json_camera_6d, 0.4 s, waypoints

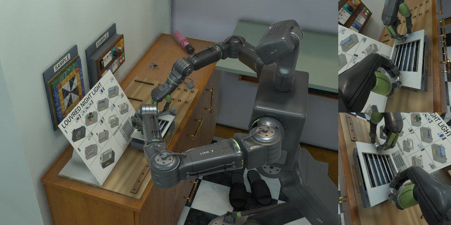R -36 -3 1797, -5 80 59, -91 21 -36, 15, tips 14 32 123, 24 61 124, 6 62 124, -10 43 56, -22 42 51. L -93 87 1671, -3 78 63, 26 61 -74, 15, tips 16 -32 124, 23 -63 125, 6 -63 124, -10 -41 60, -22 -40 55. Base. Camera 1181, 2 -80 -61
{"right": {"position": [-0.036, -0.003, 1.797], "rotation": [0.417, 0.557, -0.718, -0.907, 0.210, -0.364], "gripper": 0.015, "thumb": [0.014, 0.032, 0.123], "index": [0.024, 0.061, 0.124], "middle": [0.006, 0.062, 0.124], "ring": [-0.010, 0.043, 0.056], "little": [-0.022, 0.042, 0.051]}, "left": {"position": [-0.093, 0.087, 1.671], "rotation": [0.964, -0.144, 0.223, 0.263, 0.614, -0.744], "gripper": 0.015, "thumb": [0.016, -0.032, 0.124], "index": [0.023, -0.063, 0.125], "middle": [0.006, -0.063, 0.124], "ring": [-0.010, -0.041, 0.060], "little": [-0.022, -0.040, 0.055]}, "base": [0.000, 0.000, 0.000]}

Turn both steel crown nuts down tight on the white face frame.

{"right": {"position": [-0.037, -0.002, 1.797], "rotation": [-0.225, 0.586, -0.778, -0.973, -0.182, 0.144], "gripper": 0.001, "thumb": [0.017, 0.050, 0.117], "index": [0.022, 0.052, 0.121], "middle": [0.005, 0.052, 0.120], "ring": [-0.011, 0.043, 0.056], "little": [-0.021, 0.041, 0.052]}, "left": {"position": [-0.095, 0.088, 1.673], "rotation": [0.924, 0.245, -0.293, -0.382, 0.583, -0.717], "gripper": 0.000, "thumb": [0.015, -0.038, 0.122], "index": [0.023, -0.061, 0.124], "middle": [0.006, -0.061, 0.124], "ring": [-0.010, -0.041, 0.061], "little": [-0.021, -0.040, 0.055]}, "base": [0.000, 0.000, 0.000]}
